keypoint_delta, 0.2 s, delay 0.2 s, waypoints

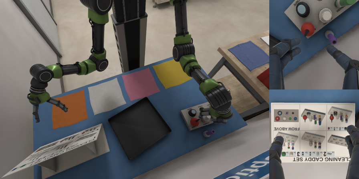R -476 681 214, 21 83 -51, 89 5 44, 126, tips 0 -75 146, 12 74 147, -12 74 147. L 392 721 194, -1 100 0, 90 1 -44, 53, tips 0 35 146, 12 -35 147, -12 -35 147. Base. Camera 1738, -2 88 47, 100 3 0

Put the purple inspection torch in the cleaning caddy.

R500500500500500501500499500 L547487457497500511507501494t500496500i500504500m500504500 B500500500
